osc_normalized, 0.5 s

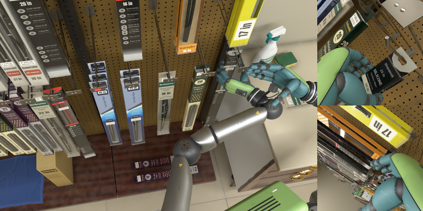R 419 -119 1485, -23 96 17, 97 21 10, 96, tips 15 -12 123, 21 106 124, 4 106 125, -13 107 122, -28 104 102. L 642 -149 1246, 99 -9 -6, -9 -100 -1, 47, tips 15 -15 125, 21 -77 125, 4 -77 125, -13 -77 122, -27 -75 109. Camera 54 269 2260, 42 -11 -90, -21 -98 2

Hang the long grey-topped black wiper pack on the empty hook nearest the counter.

[0.000, 0.000, 0.000, 0.000, 0.000, 0.000, -1.00, 0.000, 0.000, 0.000, 0.000, 0.000, 0.000, 0.000, 0.000, 0.000, 0.000, 0.000, 0.000, 0.000, 0.000, 0.000, 0.000, 0.000, 0.000, 0.000, 0.000, 0.000, -0.25, -0.003, 0.045, 0.001, 0.000, -0.039, 0.000, 0.000, -0.037, 0.001, 0.000, -0.049, 0.000, 0.006, -0.055, 0.000]
